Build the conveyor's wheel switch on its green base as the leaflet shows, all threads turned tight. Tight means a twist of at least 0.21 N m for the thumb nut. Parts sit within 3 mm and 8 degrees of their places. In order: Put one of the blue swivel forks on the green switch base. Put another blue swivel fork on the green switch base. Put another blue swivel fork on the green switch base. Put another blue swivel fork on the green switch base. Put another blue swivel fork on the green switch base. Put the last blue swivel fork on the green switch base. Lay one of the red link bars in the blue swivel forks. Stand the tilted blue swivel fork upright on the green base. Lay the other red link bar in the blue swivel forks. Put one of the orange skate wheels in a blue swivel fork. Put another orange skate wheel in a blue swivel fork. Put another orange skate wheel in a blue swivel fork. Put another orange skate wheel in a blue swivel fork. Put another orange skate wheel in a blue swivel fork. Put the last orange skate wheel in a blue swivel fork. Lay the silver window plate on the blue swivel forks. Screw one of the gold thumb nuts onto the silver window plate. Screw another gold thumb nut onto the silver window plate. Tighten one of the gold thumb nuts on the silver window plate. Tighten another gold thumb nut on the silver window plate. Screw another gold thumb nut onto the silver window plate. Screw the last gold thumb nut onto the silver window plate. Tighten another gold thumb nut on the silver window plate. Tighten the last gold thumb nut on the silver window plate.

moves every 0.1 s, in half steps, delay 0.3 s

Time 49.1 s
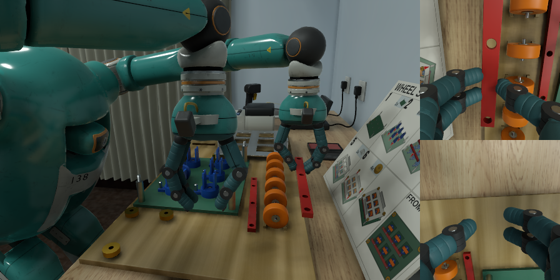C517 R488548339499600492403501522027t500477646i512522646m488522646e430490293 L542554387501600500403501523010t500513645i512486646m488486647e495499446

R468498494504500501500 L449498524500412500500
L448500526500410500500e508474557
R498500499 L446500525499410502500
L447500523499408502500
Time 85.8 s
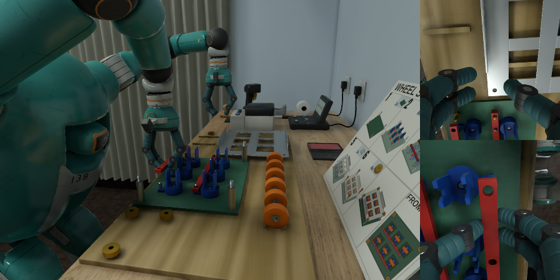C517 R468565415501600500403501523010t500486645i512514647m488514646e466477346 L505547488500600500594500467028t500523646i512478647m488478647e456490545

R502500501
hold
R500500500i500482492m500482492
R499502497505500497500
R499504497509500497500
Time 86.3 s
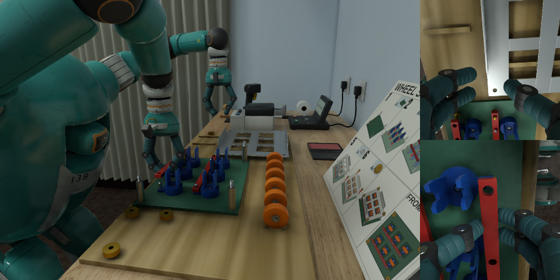C517 R468567415501600500403501523010t500486645i512514647m488514646e467478347 L505547488500600500594500467028t500523646i512478647m488478647e456490546

R501506498513500498500
R499508497513498498500
R499508497511498497500
R500508500
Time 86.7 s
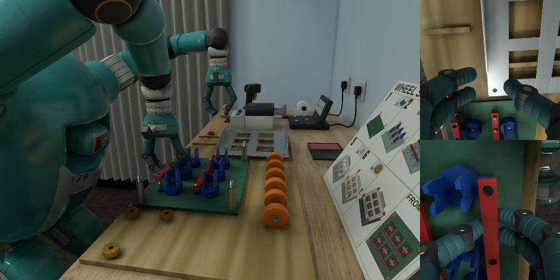C517 R468567415503600504403502523010t500486645i512513646m488514646e466479345 L505547488500600500594500467028t500523646i512478647m488478647e456490546

R500508500
R499508502
R501506503
R501506503498500499500
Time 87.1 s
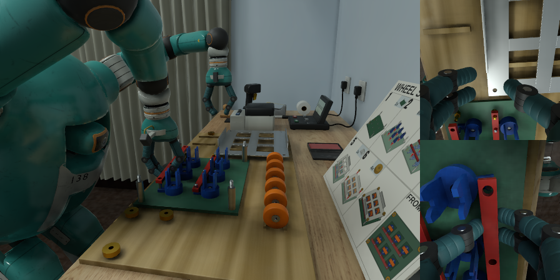C517 R468569415504599511402501522010t500486645i512513646m488514646e466481341 L505547488500600500594500467028t500523646i512478647m488478647e456490546

R499514502496500501500
R501518503493500502500
R501516503493500502500
R499512502496500501500
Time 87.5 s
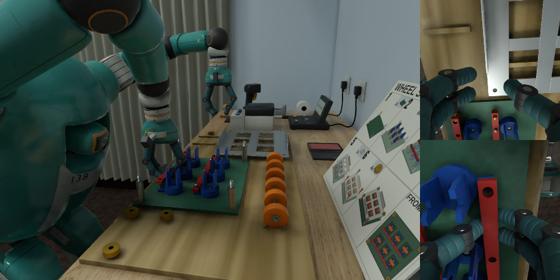C517 R468571415504599510402502522010t500486645i512513646m488514646e467482343 L505547488500600500594500467028t500523646i512478647m488478647e456490546

hold
hold
hold
Rt500513495i500489496m500489496
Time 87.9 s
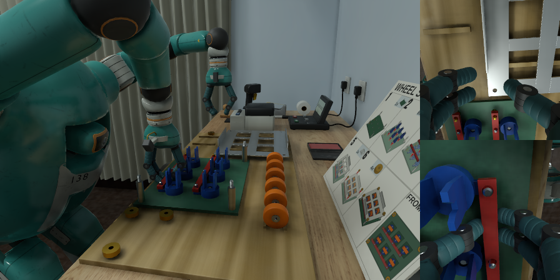C517 R468574416503600506402501522010t500486645i512513646m488513646e469484345 L505547488500600500594500467028t500523646i512478647m488478647e456490546

Rt500502499i500498499m500498499
Rt500499500i500501500m500501500
R501500498t500498500i500502500m500502500
R500490500497500501500t500497500i500503500m500503500
R500468500t500496500i500504500m500504500e491476503
R504414501495500503500t500496500i500504500m500504500e476448497
R504372501491500503500e466434496
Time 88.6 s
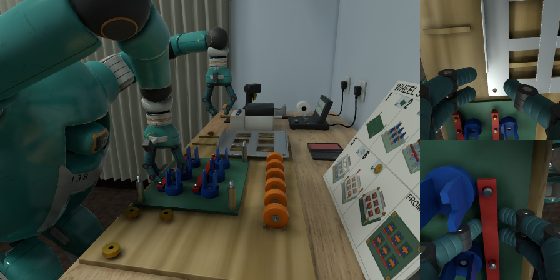C517 R468573415502600505402501522016t500483645i512516647m488516646e468483345 L505547488500600500594500467028t500523646i512478647m488478647e456490546

R499394502e472452496
R498442499497500503500e484474497
R501480498
R502496501
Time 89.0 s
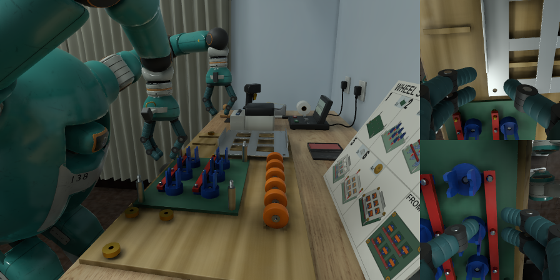C517 R468552416501600501402501522023t500479645i512519647m488520646e463472344 L504547488500600500594500467028t500523646i512478647m488478647e456490545

hold
hold
hold
B499504500
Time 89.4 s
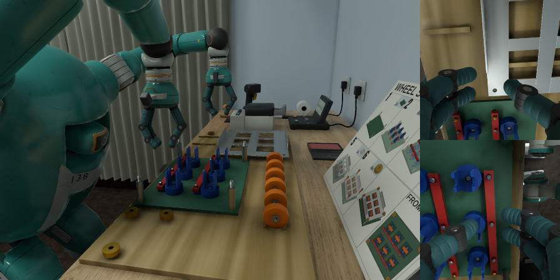C517 R468550416500600500402500522023t500479646i512520647m488520646e462471344 L505547488500600500594500467028t500523646i512478647m488478647e456490546

B497512500
B495520501
B494526501
B493529501
B493531500
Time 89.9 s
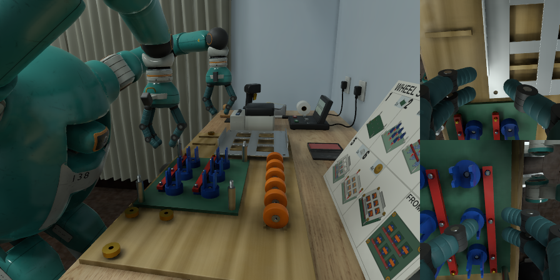C517 R468550420500600500402500522023t500479646i512520647m488520646e462471349 L504547493500600500594500467028t500523646i512478647m488478647e456490550

B493531500
R500500500 B494528501
B495522501
B496515500
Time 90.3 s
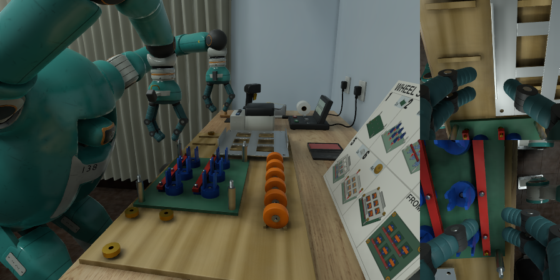C517 R468550434500600500402500522023t500479646i512520647m488520646e462471363 L504547507500600500595500467028t500523646i512478647m488478647e456490564

B498507500
hold
hold
hold
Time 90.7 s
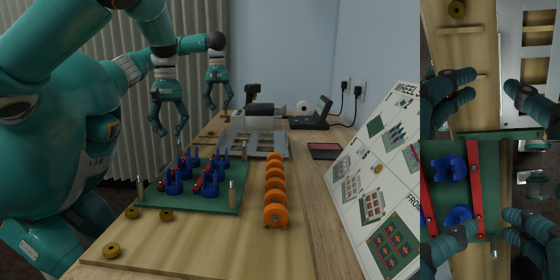C517 R468550442500600500402500522023t500479645i512520647m488520646e462471370 L504547515500600500595500467028t500523646i512478647m488478647e456490572

hold
hold
hold
hold
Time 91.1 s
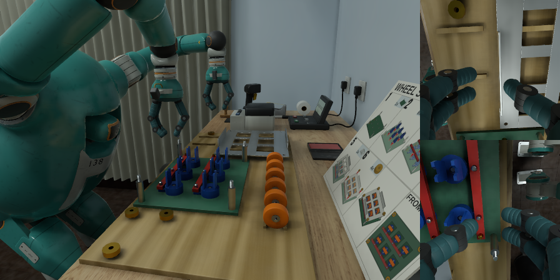C517 R468550441500600500402500522023t500479646i512520647m488520646e462471370 L504547514500600500595500468028t500523646i512478647m488478647e456490571

R510500486t500494500i500506500m500506500 L509504486t500506500i500494500m500495500
R524502470t500486500i500514500m500514500 L519508466500498500500t500514500i500486500m500487500
R547504443t500484500i500516500m500516500 L533514435t500514500i500486500m500486500
R564506421e485518435 L546520412500496500500
R572508409e478518428 L555524398500496500500
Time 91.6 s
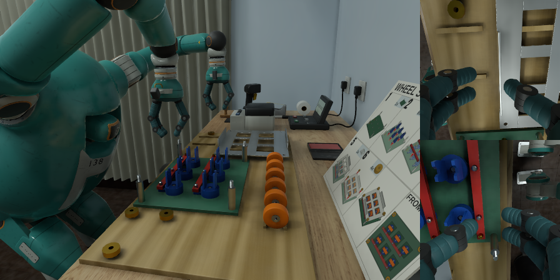C517 R470550439500600500402500522029t500476646i512522647m488522647e462472367 L505547512500600500595500468033t500526646i512476647m488475647e459488569

R575506406 L556524394500496500500
R578508405 L557524392500496500500
R578508405 L556524394500494500500e570492396
R578506405501500498500 L556524394e560498393
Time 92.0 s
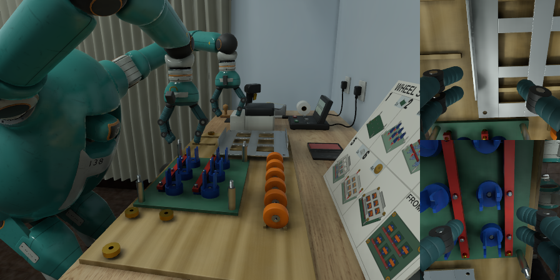C517 R483551422499600500402499522056t500463646i512536647m488536647e458477352 L516552493500600500595500470056t500537646i512464647m488464647e477483552

R578506405 L556524394499496497500e553506389
R578508405499502497500 L556526394499496497500
R578506405e497518484 L555524396498496499500
R578508405e502518492 L551522403500496500500
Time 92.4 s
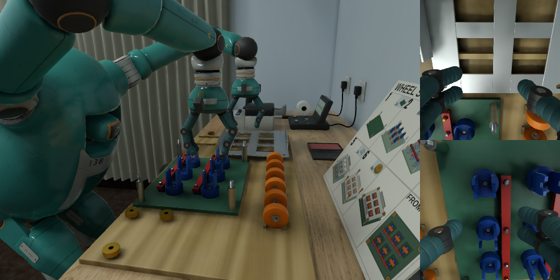C517 R501552401499600501402499522057t500462646i512536647m488536646e455483343 L528557470499600501596501473057t500538646i512464647m488463647e491483528

R575510408e509524499 L543518417501496498500
R565522420e512530502 L528512444
R553534437e515528507 L515506473
R533534462e511526504 L507500492
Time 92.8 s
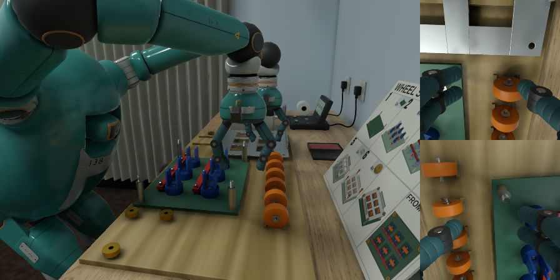C517 R518554380500600501403500523057t500462646i512536647m488536646e456488341 L540563448499600501597502477057t500538646i512464647m488463647e498489504

R514528483e504518499
R504516495e504506501
hold
hold
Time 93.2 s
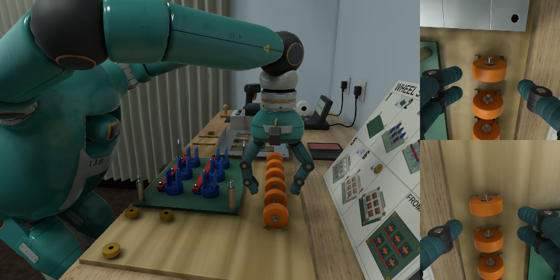C517 R527560368500600501403500523057t500462646i512536647m488536646e458494341 L543564442499600501597501477057t500538646i512464647m488463647e498491500

hold
R501510503501498498500 L499512502499498502500
R501522504 L499524502
R499538502 L499536502
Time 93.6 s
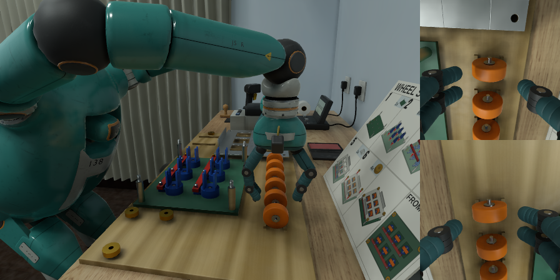C517 R527562368500600500403500523057t500462646i512536647m488536646e458494342 L543564442500600501597500477057t500538646i512464647m488463647e498491500

R499544502t500504500i500496500m500496500 L500544500t500496500i500504500m500504500
R500540500t500505500i500495500m500495500 L500542500t500495500i500505500m500505500
R500530500t500505500i500495500m500495500 L502532501t500495500i500505500m500505500
R500516500t500505500i500495500m500495500 L500518500t500495500i500505500m500506500
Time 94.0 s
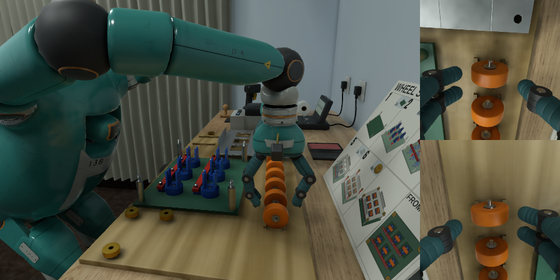C517 R527568368501600500402501522057t500462646i512536647m488536646e459497341 L542570442499600501598501478057t500538646i512464647m488463647e499494500

Rt500505500i500495500m500495500 Lt500495500i500505500m500506500
Rt500505500i500495500m500495500 Lt500497499i500503499m500503499
Rt500512497i500491498m500491498 Lt500487497i500510498m500510498
Rt500524491i500482494m500483495 Lt500478492i500516495m500516495
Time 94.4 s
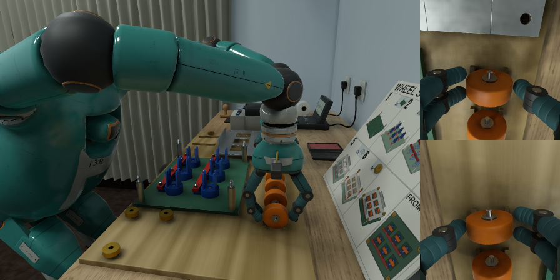C517 R527573368501600500402501522045t500468646i512531647m488531647e459499341 L542575442499600501598501478045t500532646i512469647m488469647e500497500

R500498500t500527489i500479493m500481494 L500496500t500476492i500518495m500519495
R500482500t500522492i500482495m500485496 L500482500
R499462502t500519494m500493498 L498464499500502500500t500479493i500516496m500518495
R491438508500510500500t500512497i500485497m500502501e489460501 L489438501500510500500t500481494i500515496m500517495
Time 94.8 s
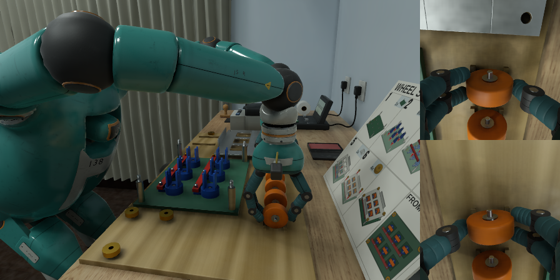C517 R527573368501600500402501522039t500471645i512529646m488527646e459499341 L542575442499600501598501478040t500529645i512472646m488471647e500497500

R482420517500526500500t500508499i500488498m500505502 L477420499500524500500i500514497m500516496
R467416534500550500500t500506499i500489498 L458416500500548500500t500482495m500515496
R450430547500572500500t500505499i500489498m500504501 L439430500500570500500i500513497
R443456556500584500500i500490498m500505501e478454497 L429458499500584500500t500483495
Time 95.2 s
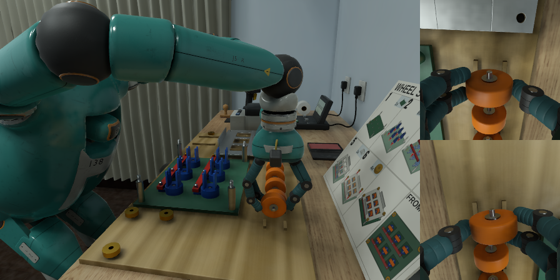C517 R526563370501600500404501527035t500474644i512532647m488521645e457492341 L541565442499600500596501473039t500528645i512473646m488472646e498490502

R440482559501588503500t500504499e481460500 L425482498500588500500m500514497
R437496560501590503500e486468504 L423496497500590500500t500483495i500512497
R438500558499592502500e487470507 L423500497500590500500
R438500558502590501500i500489498e491470510 L423502497499588502500t500484495e495494517
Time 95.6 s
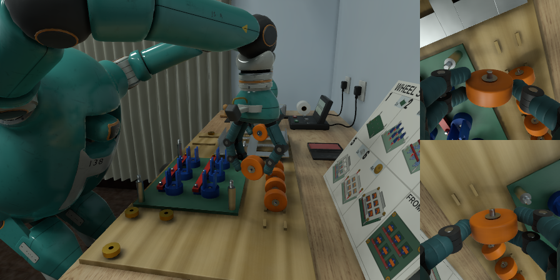C517 R515550380502600500431501573036t500474645i512532647m488522645e452482340 L528553442500600500568501427039t500529645i512473646m488472646e496484509

R441500555502586501500i500488498m500502501e492470512 L427502498499584502500
R453508544501570503500t500505499i500487498 L442508499502568501500
R467518532499550502500i500488498 L460516500502548501500
R484520518500526500500i500490498m500502500 L479518500499526502500
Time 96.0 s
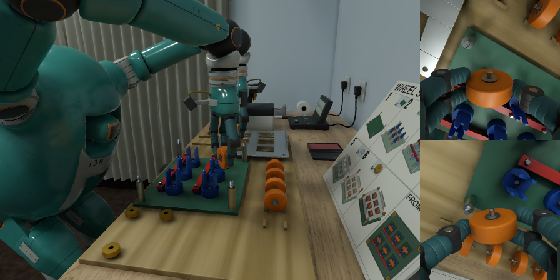C517 R502550393502600500491500600037t500473645i512532647m488523646e450475342 L511553441500600500508500400039t500529645i512472646m488471647e495482514

R494516506502510501500t500502499i500493498m500504500 L494512500
Ri500493499m500505501 L500506500
hold
Rt500505499i500489498m500501501
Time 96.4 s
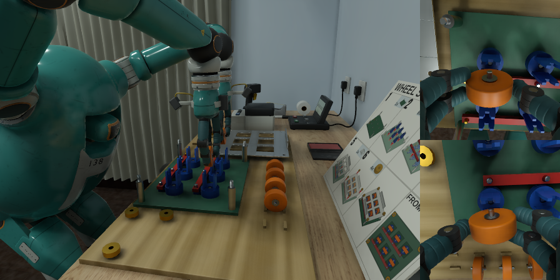C517 R496554399502600500522500598037t500473645i512531647m488523646e451475343 L504556441499600500477500403039t500529645i512473646m488471647e495484514

Rt500508498i500487497m500497499
Rt500511497i500486496m500494498
R501502498500504500500t500508498i500489497m500498499 L501504498501502503500
R501504496498508499500i500490498 L501506498502504507500
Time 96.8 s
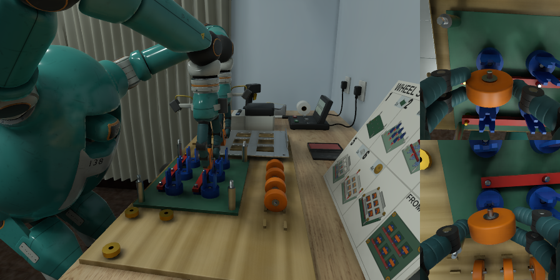C517 R496554399501600501523499597039t500472645i512530647m488526647e451475343 L504556441499600500478500403039t500529645i512473646m488471647e495484514

R501506496498508499500m500501501 L501510498502502507500
R501508498500508500500 L500514500502502507500
R501516498 L500520500
R500524500t500507499m500499500 L502524501
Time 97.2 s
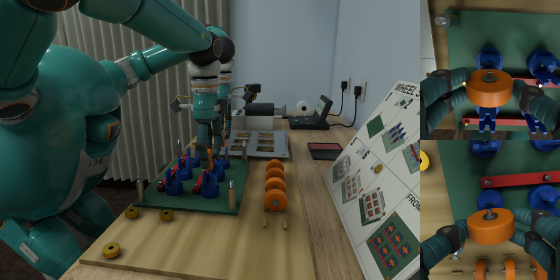C517 R496555399501600500526499597038t500472645i512530646m488524646e451475343 L504557441497600501476500403039t500529645i512473646m488471647e496485514

R500528500 L500528500
R500528500i500490498e507506504 L500526500
R498526499t500506499m500501500 L500524500
R499520502i500493499 L500520500
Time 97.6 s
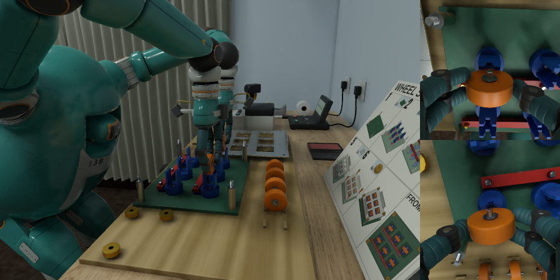C517 R496558398501600500529499596038t500472645i512530647m488525646e452476343 L504561441494600502475500403039t500529645i512473646m488471647e497488513

R500512500t500505499m500502500
hold
Rt500504499i500492498
hold
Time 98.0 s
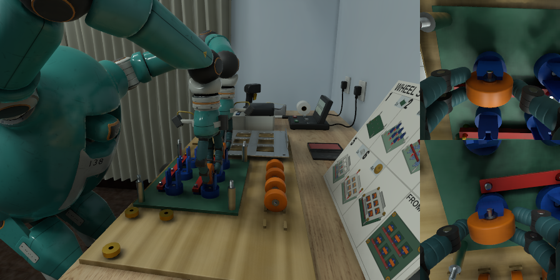C517 R496564398501600500529500596039t500471646i512530647m488525646e453478344 L504566441494600502475500403039t500529645i512473646m488471647e498490512

Rt500503499i500494498 Lt500488497i500509498m500510498
Rt500501500i500498500m500501500 Lt500496499i500503499m500503499
Rt500499500i500501500 Lt500501500i500499500m500499500
Rt500498500i500502500m500502500 Lt500502500i500498500m500498500
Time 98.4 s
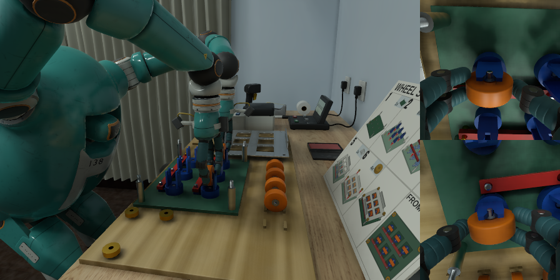C517 R496564398501600500529500596039t500471646i512530647m488526646e453478344 L504566441494600502475500403040t500529645i512472646m488471647e498491512

Rt500497500i500503500m500504500 Lt500503500i500497500m500497500
R503494499500502500500t500496500i500504500m500505500 L500496500t500504500i500496500m500496500
R508486496500510500500t500494500i500504500m500507500 L501486498500498500500t500505500i500495500m500496500
R524464491500530500500t500496500i500502500m500506500 L508462496501490498500t500503500
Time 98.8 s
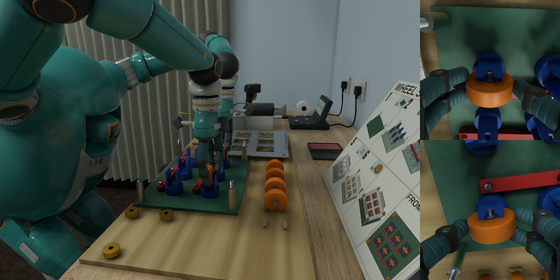C517 R496564398501600500529499596043t500470646i512532647m488527646e453478344 L504566441494600502475500403044t500531645i512471646m488469647e498490512

R541448481500550500500t500496500i500501500m500505500 L516444495501476498500t500504500i500495500m500496500
R558458476500570500500t500497500i500502500m500504500e502482515 L535454488501454498500i500497500e492472485
R568480471500584500500e512492523 L552476481503432499500m500498500
R573494468500590500500i500501500e519502525 L565492474503418497500
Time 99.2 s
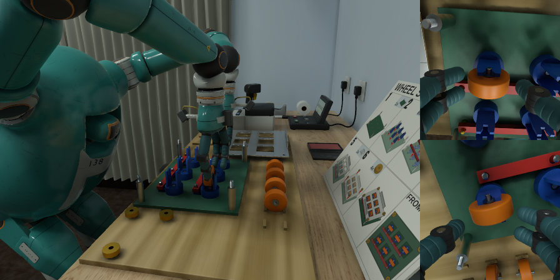C517 R500559397501600500544499590053t500465646i512535647m488534646e453477344 L505561440494600502481501402052t500535645i512466646m488466647e497489512

R573500468500590500500e523508528 L569500473503412497500
R571502468500590500500e526510531 L569500473501412496500
R568506469498586499500e528516532 L568500475502412494500
R561518473499574497500e530522530 L569500473502410494500
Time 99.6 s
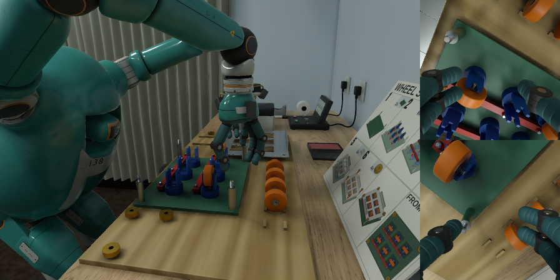C517 R516554389501600500592499539057t500462646i512537647m488536646e456476350 L519556435496600501541503409057t500538645i512464646m488463647e497485504

R546532479500560500500 L565506474501414496500
R527534487500536500500 L555520479501430496500
R510526495499514497500 L540530485499448497500
R503516499 L521534492499470497500
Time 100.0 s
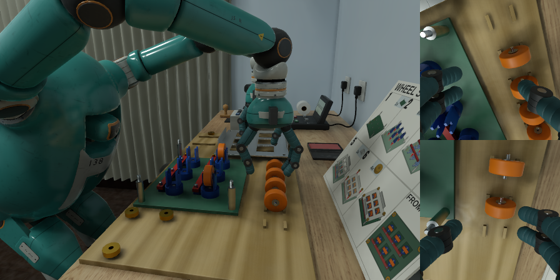C517 R529558384500600500599500484057t500462646i512537647m488536646e462481356 L533557430498600501589502453057t500538645i512464646m488463647e497487493

L508528496
R500500500500500500500 L502518501500498500500
hold
hold
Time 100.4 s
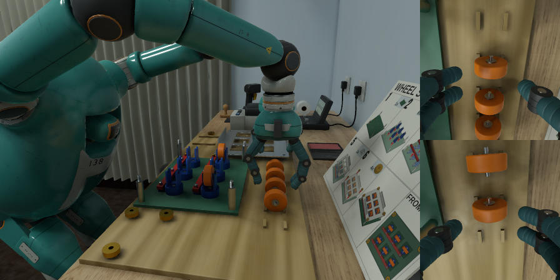C517 R531562383501600500597499477057t500462646i512537647m488536646e463483356 L539563427499600501597501477057t500538645i512464646m488463647e497491488

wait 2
R500510500502498501500 L500510500
R500522500 L500522500
R500538500 L500538500
R499546502t500504500i500496500m500496500 L500546500t500496500i500504500m500504500
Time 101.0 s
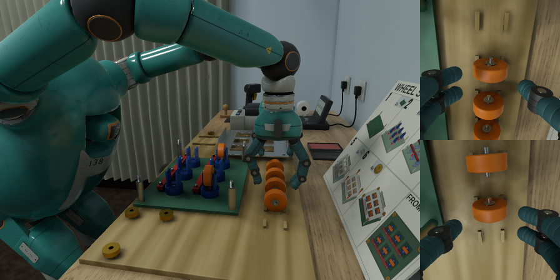C517 R531562383501600500597499477057t500462646i512537647m488536646e463483356 L539564428499600501597501478057t500538645i512464646m488463647e498492488

R499540502i500498500m500498500 L500542500t500490500i500505500m500505500
R500530500t500510498i500493499m500493499e507512504 L500528500t500494500m500505500
R500514500t500503500i500497500m500497500e503504503 L500514500t500496500i500505500m500505500
Rt500505500i500495500m500495500e502502501 Lt500497500i500505500m500505500
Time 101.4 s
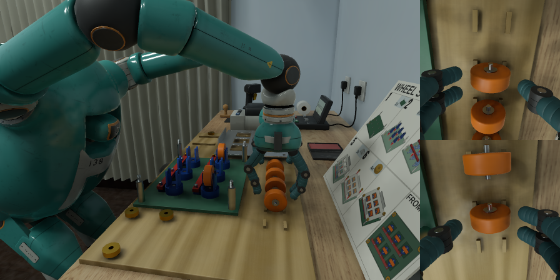C517 R531570383501600500598499478054t500464646i512535647m488535646e465488356 L539573428499600501597501478054t500536645i512465646m488465647e499497488

R500500500t500499501i500495501m500496501 Lm500505500
Ri500495500 L500500500t500494499i500504499m500504499
Rt500511497i500493498m500493498 Lt500481495i500513497m500513497
R500498500t500524492i500485495m500485496 L502498501t500471489i500521494m500521493
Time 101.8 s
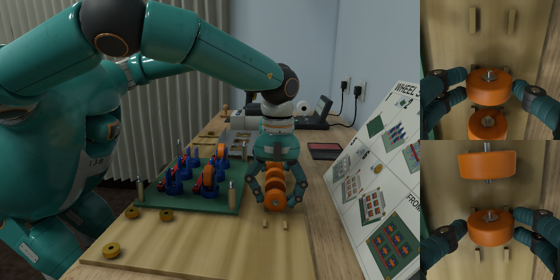C517 R531573383501600500598499478044t500469645i512531647m488531646e466489356 L539575428499600501597501478043t500531645i512470646m488470647e499498487

R500482500t500531488i500480494m500480494 L500482500t500474490i500519495m500520494
R498462499500498500500t500526491i500482495m500482495 L498460499501502498500t500477491
R484436505500488500500i500481495e483460495 L486436504501510498500t500480493i500517496m500518495
R467418513500474500500t500522493i500483496m500483496e470444489 L470418509500522500500t500482494i500515496m500517495
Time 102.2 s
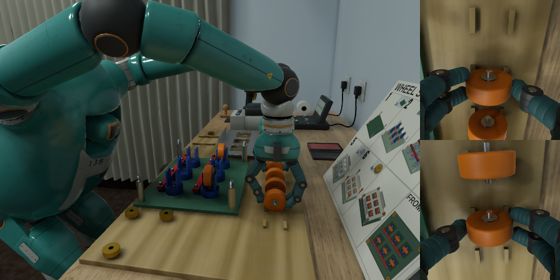C517 R531572383501600500598499478040t500471645i512528646m488528646e465488356 L539575428499600501597501478039t500527645i512472646m488471646e499498488

R436416524500450500500t500521494i500484496m500484496e456438474 L440410519499546502500t500483495i500514497m500516496
R410430535500428500500t500519494i500485496m500485496e445444460 L411418529499568502500t500484495m500515496
R394456538500416500500t500518494e447458456 L395442534500582500500i500513497
R389482541500412500500t500517495i500486497m500486497e454474460 L388470536502588501500t500484496m500514497
